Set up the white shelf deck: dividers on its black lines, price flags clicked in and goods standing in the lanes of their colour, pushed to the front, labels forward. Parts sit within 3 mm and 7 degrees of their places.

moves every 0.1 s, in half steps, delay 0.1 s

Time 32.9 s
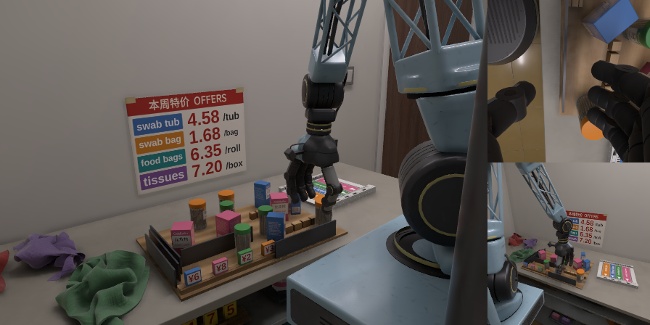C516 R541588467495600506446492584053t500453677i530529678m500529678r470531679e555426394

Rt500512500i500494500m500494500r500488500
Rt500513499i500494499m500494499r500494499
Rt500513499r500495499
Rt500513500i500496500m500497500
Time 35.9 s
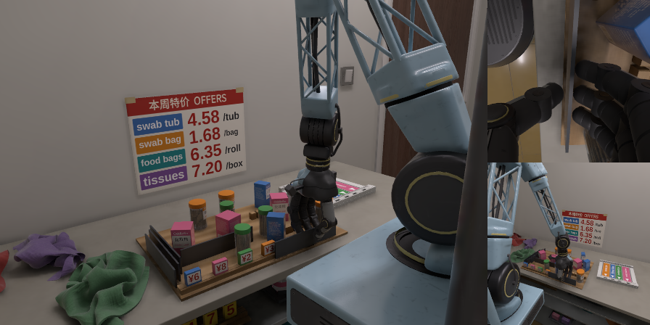C516 R542610466497600506446493584007t500483676i530514678m500514678r470515678e536436414

Rt500504500i500495500m500495500r500496500
Rt500504500i500495500m500495500r500496500
Rt500499500i500496500m500499500r500496500
Rt500499500i500500499r500496501
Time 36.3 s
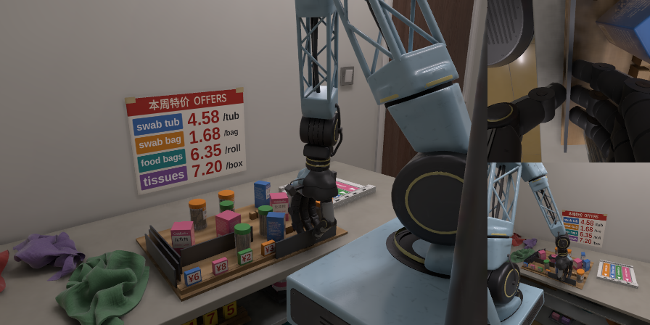C516 R542609467497600506446493584001t500486676i530510679m500510679r470511678e536436414

Rt500506497i500497498m500497498r500499499
Rt500516494i500493497m500492497r500496498
Rt500523489i500489495m500488495r500492495
R500496500t500523489i500488495m500487495r500489495
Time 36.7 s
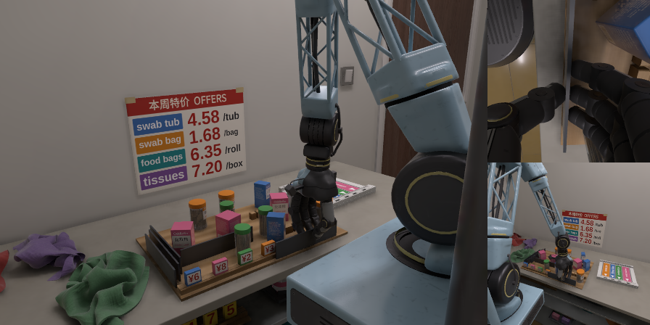C516 R542610466497600506446493584000t500487675i530509678m500509678r470510678e536436414

R500474502i500488495m500487494
R500450502
R502430500m500487494e547468432
R502422504500498500500e575464431
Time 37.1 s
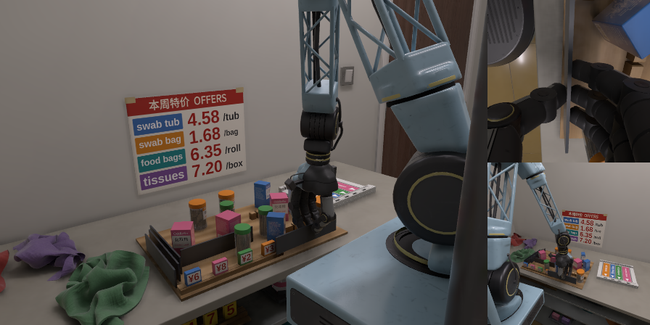C516 R542602467497600506446493584000t500488675i530508678m500509678r470510678e541431404

R508418513500494500500e584468440
R523426546500480498500e559482471
R539440578498466496500
R545466591498462496500
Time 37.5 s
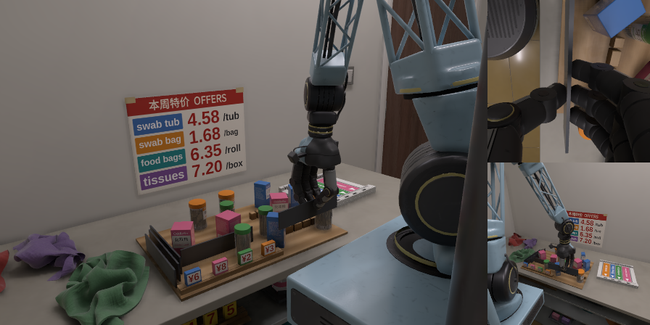C516 R545586473496600506438493578000t500488675i530508678m500509678r470510678e554427398

R542488584498464498500
R539498578500466498500
R542500584500464500500
R544500590500462500500
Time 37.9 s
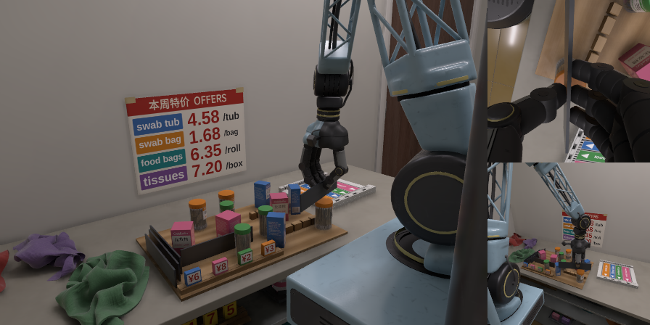C516 R554583491496600503419495558000t500488675i530508678m500509678r470510678e549431411

R547500593500460500500
R549500595500458498500e493532579
R552500601500456500500e499536583
R555500608500452500500e510540587
